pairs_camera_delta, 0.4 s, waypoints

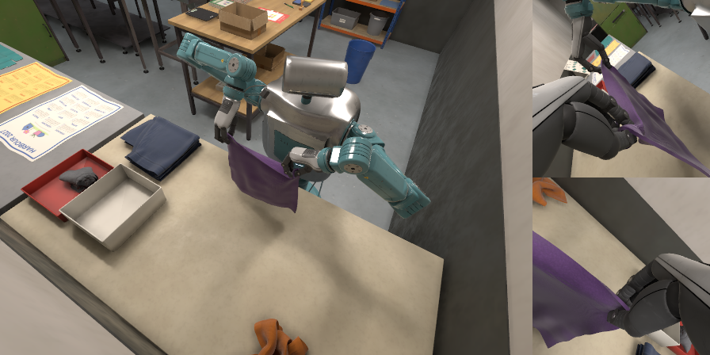R -125 -129 829, -4 59 81, -54 67 -51, 0, tips 15 42 123, 20 56 125, 4 54 125. L 84 -13 759, -23 53 82, 83 54 -12, 0, tips 18 -42 123, 23 -57 125, 5 -52 122. Base. Camera 1684, 7 -61 -79

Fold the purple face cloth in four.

R: position x=+0 y=+1 z=+1 rotation rx=-0.3 ry=-0.3 rz=+0.3 thumb thumb_x=+3 thumb_y=+19 thumb_z=-8 index index_x=+0 index_y=-14 index_z=-6 middle middle_x=+0 middle_y=-6 middle_z=-3 | L: position x=+0 y=+3 z=+4 rotation rx=-0.1 ry=+0.0 rz=-0.2 thumb thumb_x=+0 thumb_y=-18 thumb_z=-8 index index_x=-3 index_y=+13 index_z=-6 middle middle_x=+0 middle_y=+0 middle_z=-1 | base forward=+0 left=+0 turn_left=+0.0
